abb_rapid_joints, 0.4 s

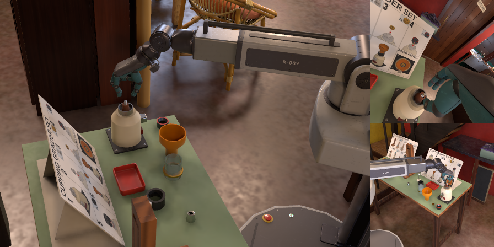R joints -6 88 107 7 -51 -12, 736 106 206, 0 0 -100, 96 26 0, 30, tips 15 25 122, 24 70 123, 7 70 123, -8 31 78, -18 33 71. Torso joints 708. Camera 229 1256 1132, 19 -74 -64, -95 -30 6
MoveAbsJ [-5.9,87.8,107.3,7.5,-51.5,-12.1], vmax, fine, tool0;
g_MoveTo 30.0;
Set_thumb [15.4,25.1,122.0];
Set_index [23.6,70.3,123.0];
Set_middle [6.5,69.9,122.7];
Set_ring [-8.4,31.1,78.2];
Set_little [-18.3,32.7,70.6];
Set_torso [707.9];

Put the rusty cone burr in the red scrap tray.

MoveAbsJ [-6.1,83.8,113.3,7.3,-47.2,-11.9], vmax, fine, tool0;
g_MoveTo 15.4;
Set_thumb [15.5,32.1,122.0];
Set_index [23.6,62.1,123.0];
Set_middle [6.5,61.2,122.8];
Set_ring [-8.4,30.7,78.0];
Set_little [-18.0,32.9,71.1];
